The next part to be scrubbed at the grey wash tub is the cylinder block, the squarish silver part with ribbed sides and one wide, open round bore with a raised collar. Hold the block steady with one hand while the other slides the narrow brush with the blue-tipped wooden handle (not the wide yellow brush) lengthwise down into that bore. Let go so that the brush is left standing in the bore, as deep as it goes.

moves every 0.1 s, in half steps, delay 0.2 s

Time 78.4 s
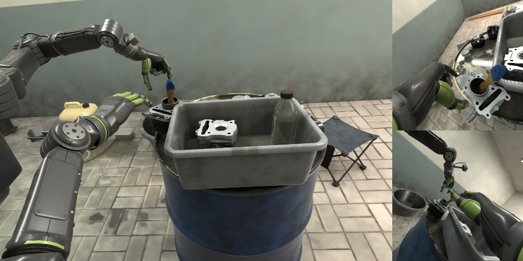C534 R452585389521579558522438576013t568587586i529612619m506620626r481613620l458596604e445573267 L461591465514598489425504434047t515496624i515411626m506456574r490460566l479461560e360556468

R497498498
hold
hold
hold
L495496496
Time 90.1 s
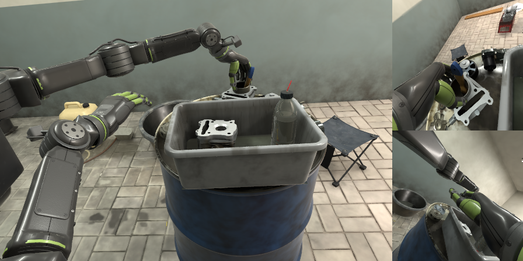C534 R452585389521579558522439576013t568587586i529612619m506620626r481613620l458596604e445572267 L534602471511598485424498435054t515489625i521420626m504420626r488427622l472425609e435560440

L491490496
L488494496
L488500496499498502500
L485504496499496502500
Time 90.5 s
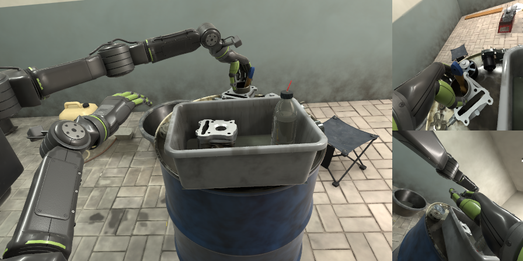C534 R452585389521579558522439576013t568587586i529612619m506620626r481613620l458596604e445572267 L534603470511598485424498435054t515489625i521420626m504420626r488427622l472425609e435560440

L484508495499496502500
L482510497497496500500
L482510497496496502500
L484508495
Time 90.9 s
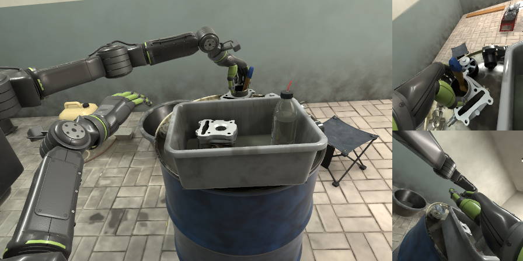C534 R452585389521579558522439576013t568587586i529612619m506620626r481613620l458596604e445572267 L532606471510598485426497433054t515489625i521420626m504420626r488427622l472425609e433562443

L485508494498498503500
L485508494
L486504495499498502500
L488500496
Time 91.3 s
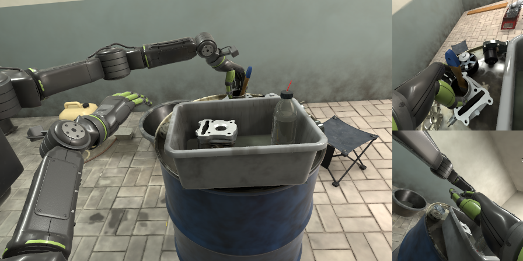C534 R452585389521579558522439576013t568587586i529612619m506620626r481613620l458596604e445572267 L529611470509598483427496432054t515489625i521420626m504420626r488427622l472425609e431564445

L491498496
L491496496
L494496495
hold
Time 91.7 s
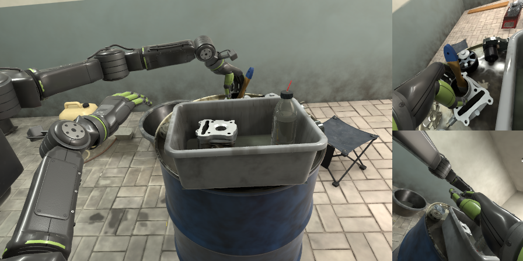C534 R452585389521579558522439576013t568587586i529612619m506620626r481613620l458596604e445572267 L528613470509598483428495431054t515489625i521420626m504420626r488427622l472425609e429565447

hold
L497490498
hold
hold
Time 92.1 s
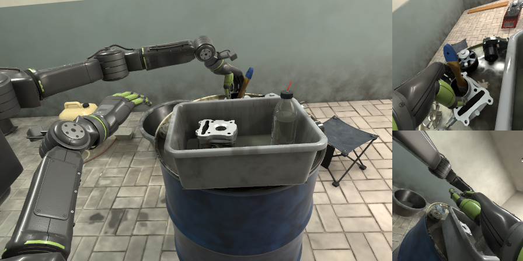C534 R452585389521579558522439576013t568587586i529612619m506620626r481613620l458596604e445572267 L528613470509598483428495431054t515489625i521420626m504420626r488427622l472425609e429565447

hold
L495490496499500502500
hold
hold
hold
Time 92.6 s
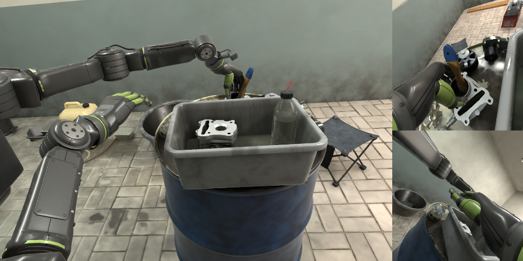C534 R452585389521579558522439576013t568587586i529612619m506620626r481613620l458596604e445572267 L528613470508598483428494431054t515489625i521420626m504420626r488427622l472425609e430565446

L495490496499500502500
hold
hold
hold
L495496496501500498500t502475496i499515498m501510498
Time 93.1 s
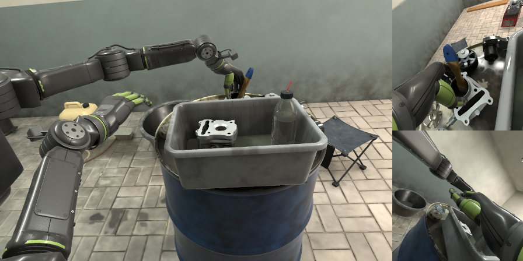C534 R452585389521579558522439576013t568587586i529612619m506620626r481613620l458596604e445572267 L528613470508598483428493431054t515489625i521420626m504420626r488427622l472425609e430565446

Lt501490499i500506499m500504499
Lt500501500i500499500m500499500r500499500l500499500
Lt500503500i500497500m500497500r500497500l500497500
Lt500505500i500496500m500495500r500494500l500494500
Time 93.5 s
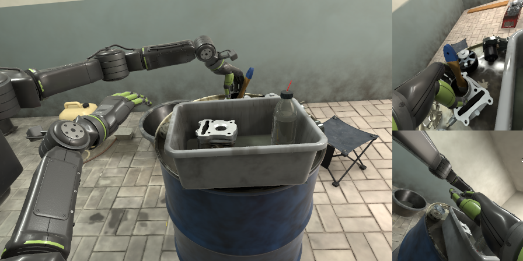C534 R452585389521579558522438576013t568587586i529612619m506620626r481613620l458596604e445572267 L528613470509598483427495431055t515489625i521419626m504420626r488427622l472425609e430565446

Lt500507500i500492500m500492500r500487500l500487500
Lt500504500i500495500m500495500r500488500
Lt500501500i500498500
Lt500498500i500501500m501501500
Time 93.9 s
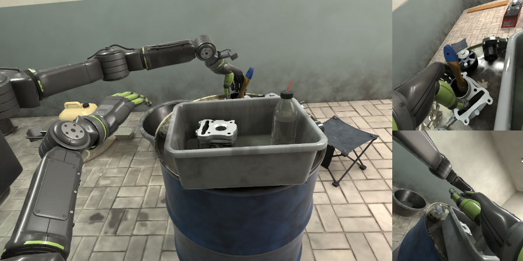C534 R452585388521579558522438576013t568587586i529612619m506620626r481613620l458596604e445572267 L528612470508598483427494431068t515496625i521412626m503413626r488417622l472413610e430565446

hold
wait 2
Lt500506500i500494500m500494500r500494500l500494498
L494494501t500507500i500493500m500492500r500492500l500493497
L492492504500500497500
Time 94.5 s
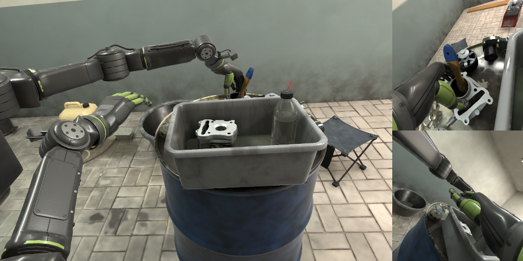C534 R452585389521579558522438576013t568587586i529612619m506620626r481613620l458596604e446572267 L528613470508598483427494431067t515495625i521412626m504413626r488412622l472410609e430565446

L490484507
L486478509501500498500
L482468511
L474460515
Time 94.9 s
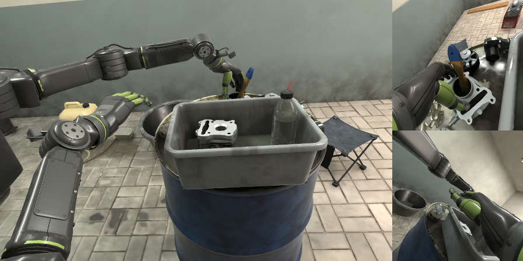C534 R452585389521579558522439576013t568587586i529612619m506620626r481613620l458596604e446572267 L527611471509598483427495431081t515501625i521405626m504405626r488404622l473407608e429565447

L452450511
L430442510
L420436510
L418436508
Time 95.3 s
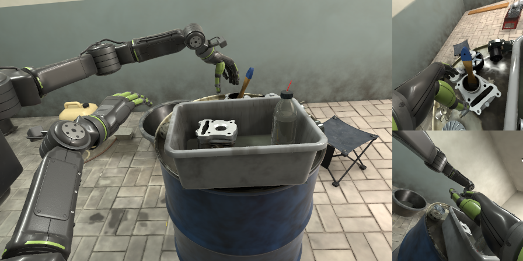C534 R452585388520579558522438576013t568587586i529612619m506620626r481613620l458596604e445572267 L519602474510598484427496431082t515501625i521405626m504405626r488404622l473407608e422562453

L427444507
L438450506
L452462504
L466472502
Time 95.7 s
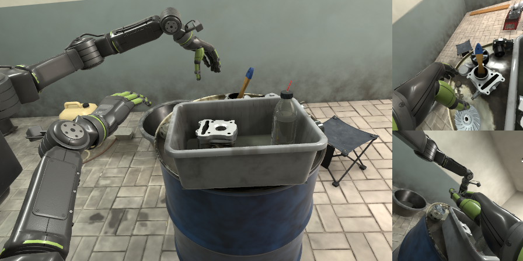C534 R452585389521579558522438576013t568587586i529612619m506620626r481613620l458596604e445572267 L503589477510598484428496431082t515501625i521405626m504405626r488404622l473407608e406560462

L480482500
hold
hold
hold
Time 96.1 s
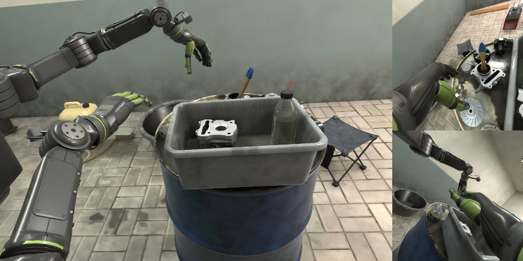C534 R452585389521579558522439576013t568587586i529612619m506620626r481613620l458596604e445572267 L497584478510598483428496431082t515501625i521405626m504405626r488404622l473407608e400558465

hold
hold
hold
hold
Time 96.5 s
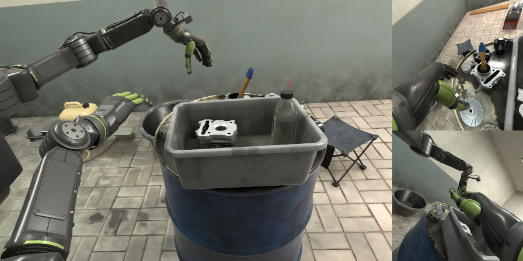C534 R452585389521579558522438576013t568587586i529612619m506620626r481613620l458596604e445572267 L497585478510598483427496431082t515501625i521405626m504405626r488404622l473407608e400558465

hold
hold
hold
hold
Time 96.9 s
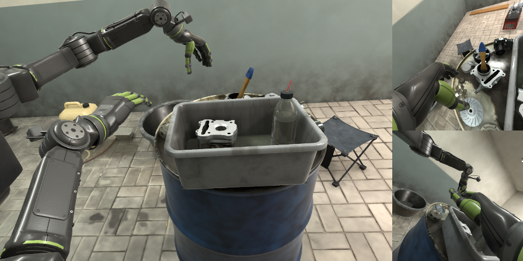C534 R452585389521579558522438576013t568587586i529612619m506620626r481613620l458596604e445572267 L497585478510598483427496431082t515501625i521405626m504405626r488404622l473407608e400558465

done
